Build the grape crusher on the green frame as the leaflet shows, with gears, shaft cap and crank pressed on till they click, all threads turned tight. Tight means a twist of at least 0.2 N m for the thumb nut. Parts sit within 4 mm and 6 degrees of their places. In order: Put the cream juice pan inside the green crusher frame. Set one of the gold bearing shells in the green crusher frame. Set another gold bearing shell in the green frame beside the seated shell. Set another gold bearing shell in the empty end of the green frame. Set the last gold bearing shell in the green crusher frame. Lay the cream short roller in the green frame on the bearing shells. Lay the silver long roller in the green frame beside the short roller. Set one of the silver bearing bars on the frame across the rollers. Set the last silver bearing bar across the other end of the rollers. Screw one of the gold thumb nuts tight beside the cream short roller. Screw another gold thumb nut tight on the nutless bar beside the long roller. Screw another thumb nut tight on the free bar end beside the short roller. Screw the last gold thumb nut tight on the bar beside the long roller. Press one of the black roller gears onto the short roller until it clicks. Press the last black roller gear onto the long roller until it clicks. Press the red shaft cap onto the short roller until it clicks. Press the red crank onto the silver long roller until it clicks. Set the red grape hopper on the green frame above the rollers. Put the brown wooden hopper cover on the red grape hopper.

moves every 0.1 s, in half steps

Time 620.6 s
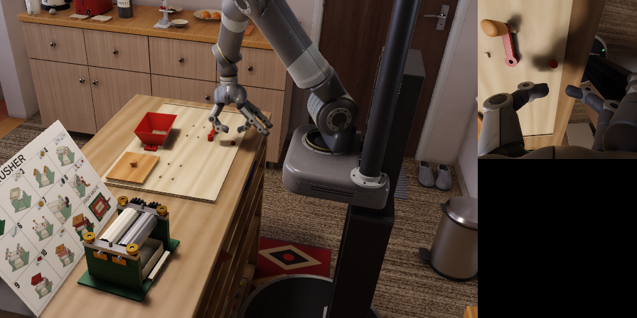C532 R501704616509599491599490487028t500473658i530624657m500525660r470620661e511569550

R505544526518482513500
R501526510510492506500
hold
R500502500
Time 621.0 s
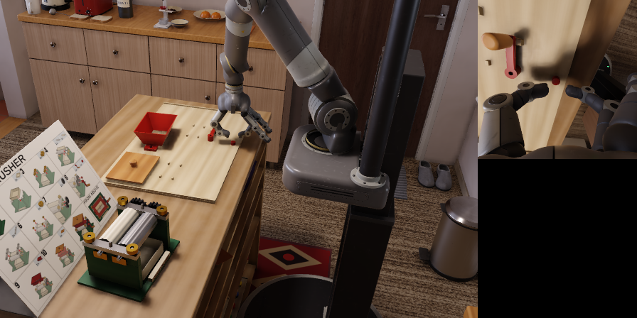C532 R502710619503600499600497494028t500473658i530624657m500525660r470620661e511569554

hold
R500502500
R500516500502498501500
R498532499
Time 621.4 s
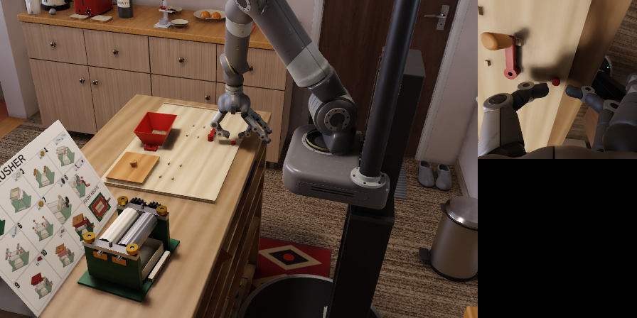C532 R502712619503600500600497495028t500473658i530624657m500525660r470620661e510569554

R498536499
R500530500
R502518501
hold
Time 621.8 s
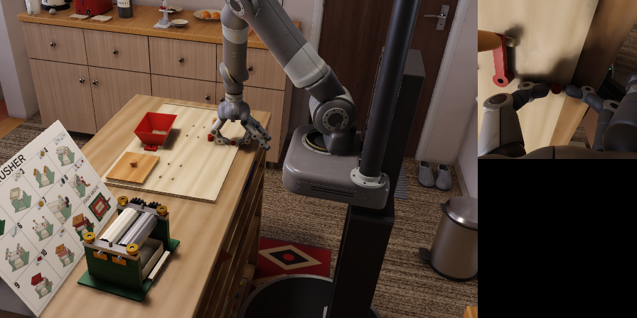C532 R502718619502600500600498495028t500473657i530624657m500525660r470620661e507572558

hold
Rt500503500m500495500
hold
Rm500495500
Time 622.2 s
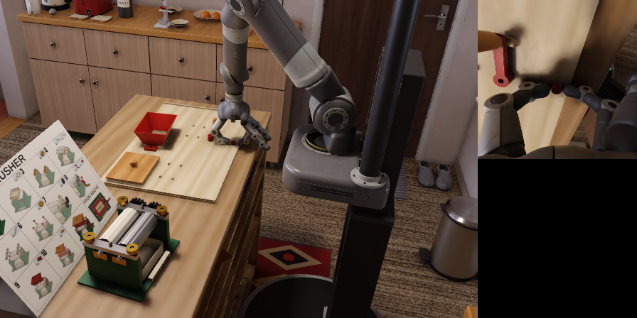C532 R501718619502600500600498495023t500475657i530624657m500521660r470620661e507572558

Rt500503500m500495500
Rt500503501m500495500
Rt500503501m500495500
Rt500504500m500495500
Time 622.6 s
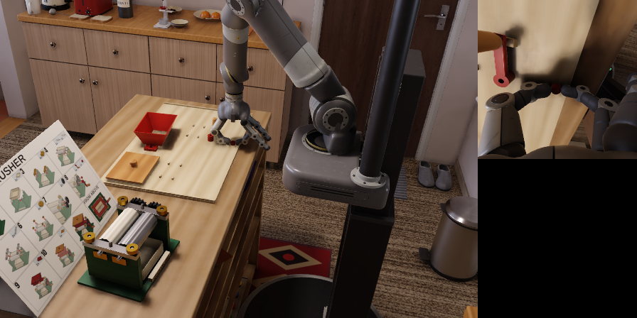C532 R501718619502600500600498495015t500478658i530624657m500516661r470620661e507572558

Rt500500499m500498499
Rt500502499i500497503m500496497r500502498
Rt500504498i500494505m500493496r500498502
Ri500492506m500492496r500494504
Rt500506498i500492506m500492496r500493505
